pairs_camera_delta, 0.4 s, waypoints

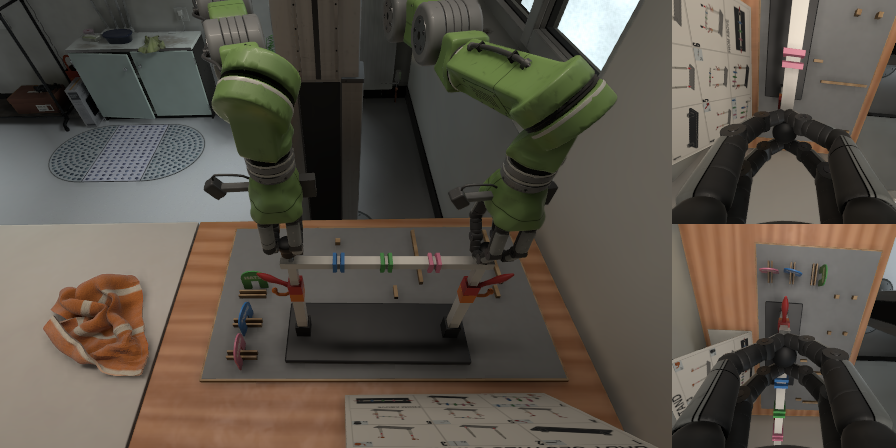R -78 30 568, 2 65 76, -7 -75 65, 0, tips 19 -5 145, 18 5 146, -18 6 145, -18 -5 146. L 240 40 572, 2 66 75, -7 -75 66, 0, tips 19 6 146, 18 -5 146, -18 -5 146, -18 6 146. Base. Camera 786, -2 -66 -75

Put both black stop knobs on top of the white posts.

R: position x=+0 y=-5 z=-4 rotation rx=-0.5 ry=+0.6 rz=+0.4 grip=+1 thumb thumb_x=+0 thumb_y=+19 thumb_z=-11 index index_x=+0 index_y=-29 index_z=-18 middle middle_x=+0 middle_y=-27 middle_z=-17 ring ring_x=+0 ring_y=+28 ring_z=-18 | L: position x=+0 y=+1 z=+3 rotation rx=+0.6 ry=-0.5 rz=+0.0 thumb thumb_x=-1 thumb_y=-20 thumb_z=-11 index index_x=+0 index_y=+30 index_z=-19 middle middle_x=+0 middle_y=+30 middle_z=-20 ring ring_x=+0 ring_y=-31 ring_z=-19 | base forward=+0 left=+0 turn_left=+0.0
